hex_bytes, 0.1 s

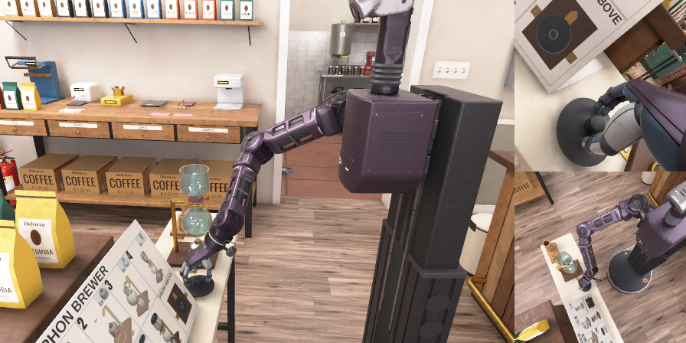R -159 676 837, 0 100 0, -98 0 -22, 40, tips 13 13 105, 20 65 105, 6 66 105, -8 34 55, -18 33 50. Base. Camera 706, 1 37 93, 100 -2 0

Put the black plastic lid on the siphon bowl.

800800800800800800A1D800800800800800800800800800800800800800800800800800800
